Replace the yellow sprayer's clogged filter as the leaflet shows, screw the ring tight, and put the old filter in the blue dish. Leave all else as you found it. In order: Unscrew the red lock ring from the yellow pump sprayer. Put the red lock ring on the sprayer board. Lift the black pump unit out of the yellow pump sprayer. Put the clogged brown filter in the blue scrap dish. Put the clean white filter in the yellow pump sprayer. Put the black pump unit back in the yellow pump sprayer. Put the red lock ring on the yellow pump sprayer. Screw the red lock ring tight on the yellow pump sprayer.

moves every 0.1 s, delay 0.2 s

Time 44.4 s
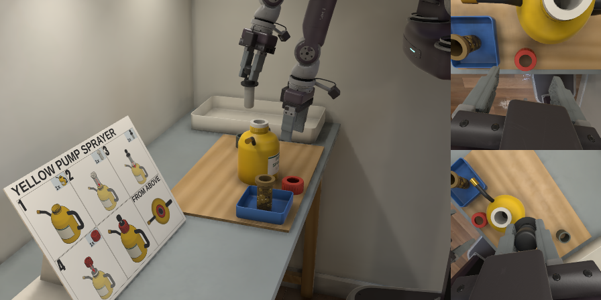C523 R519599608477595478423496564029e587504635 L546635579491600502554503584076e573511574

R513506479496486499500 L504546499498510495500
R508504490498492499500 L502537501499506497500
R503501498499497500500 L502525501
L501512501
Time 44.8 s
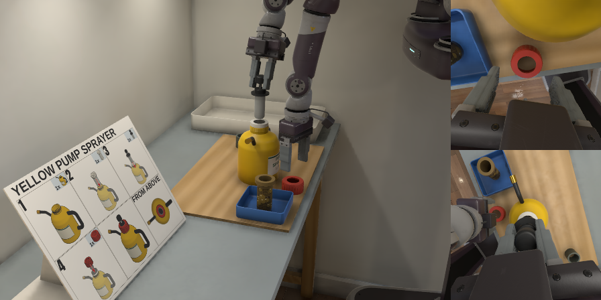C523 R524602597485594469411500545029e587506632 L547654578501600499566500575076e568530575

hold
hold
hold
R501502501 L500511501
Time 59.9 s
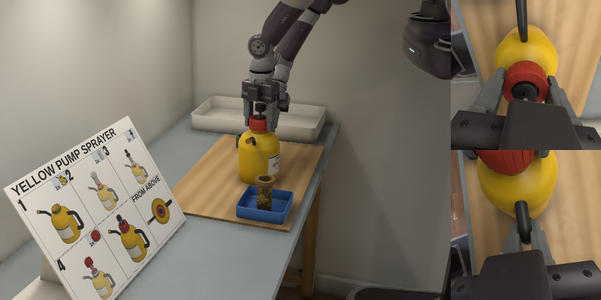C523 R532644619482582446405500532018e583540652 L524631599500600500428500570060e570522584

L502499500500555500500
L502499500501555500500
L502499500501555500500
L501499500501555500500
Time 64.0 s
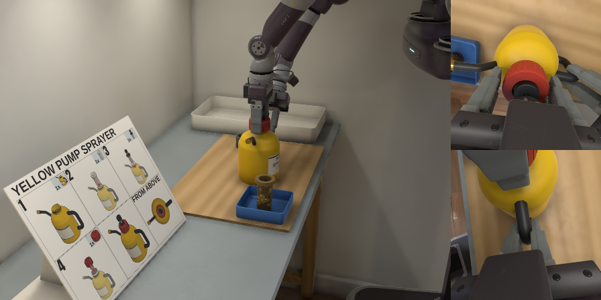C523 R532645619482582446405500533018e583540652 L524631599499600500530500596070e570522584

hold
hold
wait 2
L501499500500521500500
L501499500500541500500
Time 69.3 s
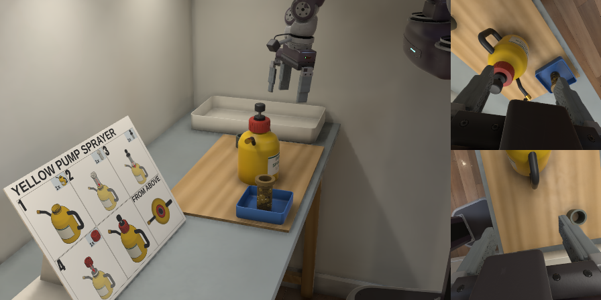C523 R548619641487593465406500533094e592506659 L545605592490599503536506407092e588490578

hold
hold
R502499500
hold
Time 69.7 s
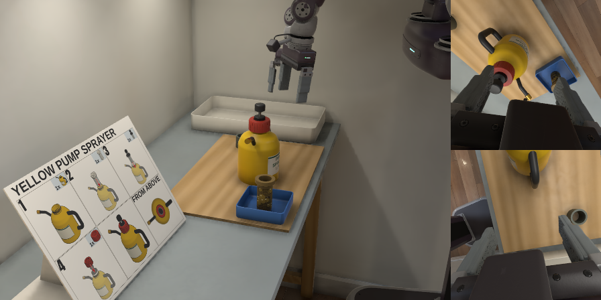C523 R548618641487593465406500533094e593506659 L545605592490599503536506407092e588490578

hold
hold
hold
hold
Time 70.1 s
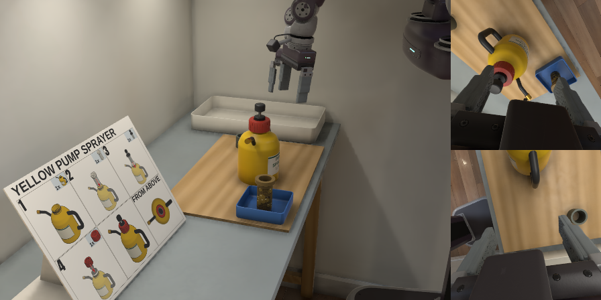C523 R548619641488593465406500533094e593506659 L545605592490600503536506407092e588490578

hold
hold
hold
hold
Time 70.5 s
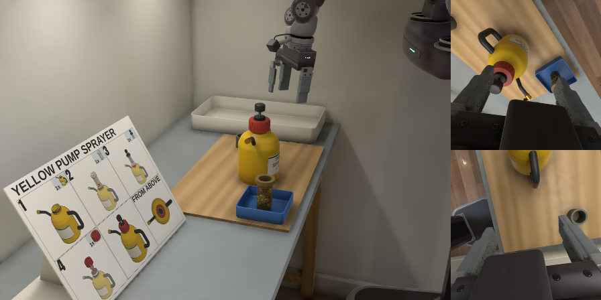C523 R548618641487593465406500533094e593506659 L545605592490599503536506407092e588490578

done
